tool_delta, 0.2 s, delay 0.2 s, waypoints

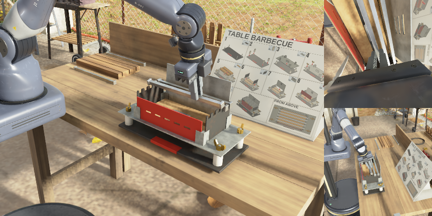R 106 407 902, 16 96 21, 62 -26 74, 11. Base. Camera 582, 1 45 89, 100 -2 0

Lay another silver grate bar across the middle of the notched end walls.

R500496510501500500489 B500501500
